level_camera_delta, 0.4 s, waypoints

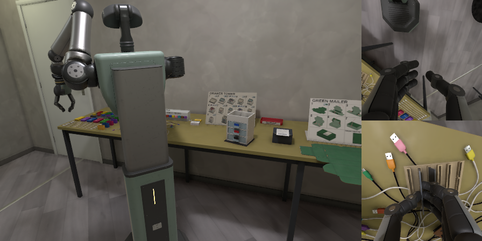R -301 620 1706, -10 99 2, -98 -10 15, 0, tips 0 -8 144, 23 7 146, 0 7 146, -23 7 146. L -691 325 1251, -1 100 0, -91 -1 -42, 15, tips 0 17 144, 23 -15 146, 0 -16 146, -23 -15 146. Base. Camera 659, -1 32 95, 100 4 0

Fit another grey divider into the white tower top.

R500469500t500524485i500487494m500486493r500487494 L500500500500500500501t500500500i500500500m500500500r500499500 B500500500
